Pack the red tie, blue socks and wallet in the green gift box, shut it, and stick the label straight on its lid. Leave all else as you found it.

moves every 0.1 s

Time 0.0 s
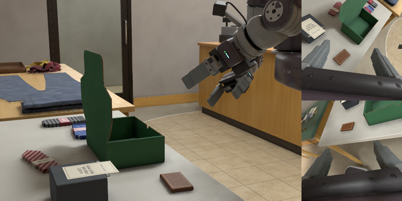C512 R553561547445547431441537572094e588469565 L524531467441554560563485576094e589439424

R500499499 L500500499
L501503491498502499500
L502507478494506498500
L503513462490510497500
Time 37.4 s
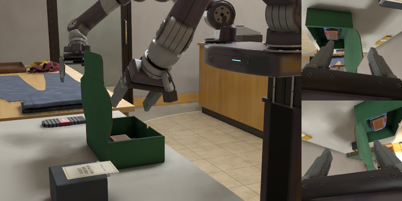C512 R435549586507572431599500510094e490473627 L482551487457573553413482454077e546463491

L475493491512486486500
L487496496507492493500
L495498499
hold
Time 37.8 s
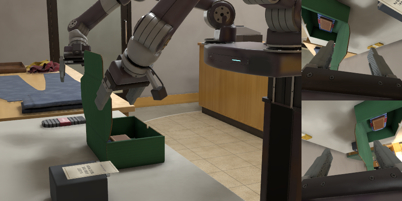C512 R435549586507572431599500510094e490472628 L475549484460572556419500442077e543470490

hold
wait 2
L501499501
hold
hold
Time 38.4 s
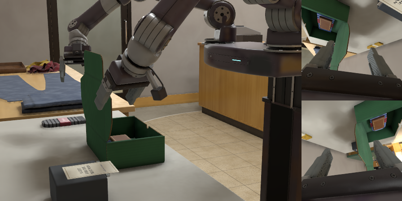C512 R435549586507572431599500510094e490472628 L475549485459572556419500442077e543470490

R507507492501495500460 L498508511500505500468
R512516483501491500460 L495516520500509500500
R512521479500490500460 L493521523500510500500
R510519481500492500486 L493520520500508500500
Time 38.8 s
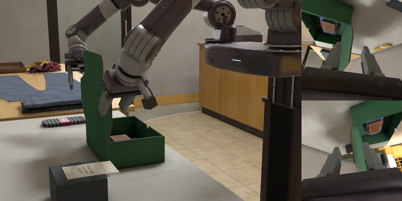C512 R439555579515572432598500522045e489477624 L473556492466572561413500451045e539475492

R509517484500494500500 L494518518500506500500
R508515486500496500500 L496515516500504500500
R506509491 L498508510
R503503497500499500500 L500502504500501500500
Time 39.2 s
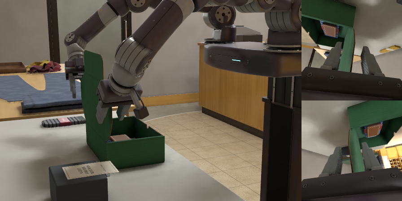C512 R441561574519572433596500527045e488483620 L471561497470572562410500456045e536481494

hold
hold
R503498501499500501460 L503499501500500501460
R505498501499501501460 L505499502500499501460
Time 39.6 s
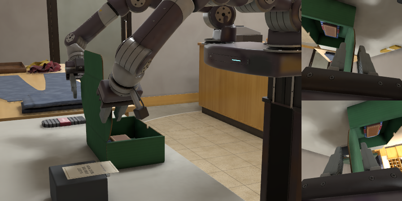C512 R441561574519572433596500527025e488483620 L471562497470572563410500456013e536481494

R506499502499505501460 L507499503500495501472
R507499502499511501500 L507499504499489501500
R511498502499520501500 L509498507499480502500
R516498502499530502500 L512498511500471502500
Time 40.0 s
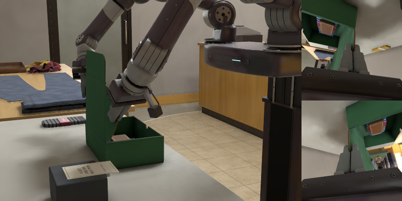C512 R444561575503571429600502506007e491474621 L474561499455571554421498438006e538472495

R521499499499537502500 L514499516500463503500
R524501498499541502500 L515500519500459503500
R524502495498541501500e539483482 L514501521501459502500e503485518
R521503493498540500500 L510502521502461502500
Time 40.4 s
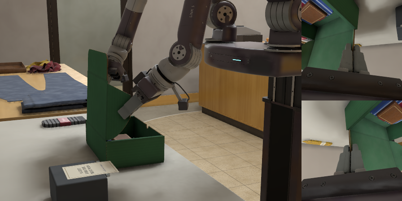C512 R453561574459568438586505449007e505462618 L480562505429568520470496405006e543459504

R517503490498538499500 L505502519502462501500
R514502489499535499500 L502501518502464500500
R512500489498534500500 L500500517502466501500
R511500487497533500500 L498499517502467502500
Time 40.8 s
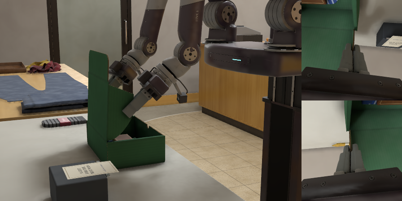C512 R457562570434567465549502413007e520461606 L480562511428567484521499402006e539456522

R510501487497530501500 L498500516501470503500
R509502489497524503500 L498501514501476505500
R508504494496516507500 L500503510499484509500
R509506498494508511500 L504505508497492513500
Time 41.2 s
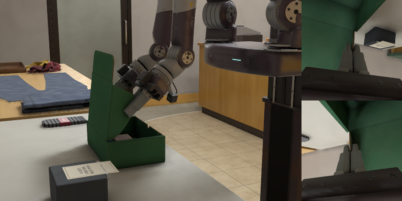C512 R461563566422560483520498402007e526464594 L481564516431561461550502413006e534460538

R511509501493503515500 L508508507495497516500
R511511503493501518500 L510511506493499519500
R511513504493499520500 L510513506492500520500
R510514503493498520500 L509514505492502519500
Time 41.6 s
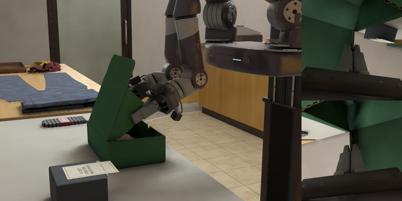C512 R465568568409537480520494402007e528477590 L485569518419538455551507414006e531476543

R508512502494497517500 L507512504493503517500
R506510502496497514500 L506510503494503513500
R504507502497498509500 L504506502496503509500
L502503502
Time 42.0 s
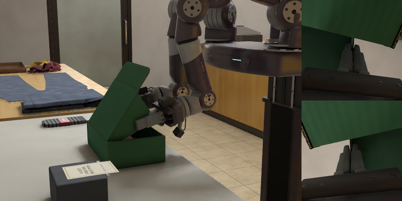C512 R467572569405519476523492403007e528492589 L487572518413520456546508412006e529492545

hold
R501499499500499500500
hold
hold
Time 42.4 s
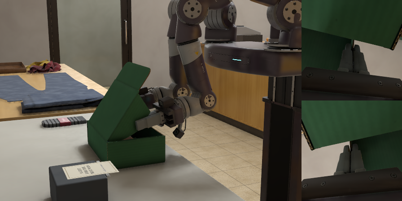C512 R467572569405519475524492403007e528493589 L487572518412520456546508412006e530493545

R501499499500500500540
R501499499500500500540
R501499499500500500540
R501499500
